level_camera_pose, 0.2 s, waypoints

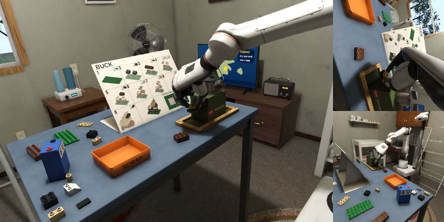R 72 301 795, 15 86 48, -95 0 30, 8, tips 22 44 176, 22 86 178, 9 62 91, -14 58 81, -31 59 73. Base. Camera 398, -3 37 93, 100 9 0
R518575449515586548405500530008t500500500i500500500m500500500r500500500l500500500 B500500500

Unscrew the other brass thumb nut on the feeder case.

R518575449506587550401499514000t499510497i502485495m500502499r499502498l500500499
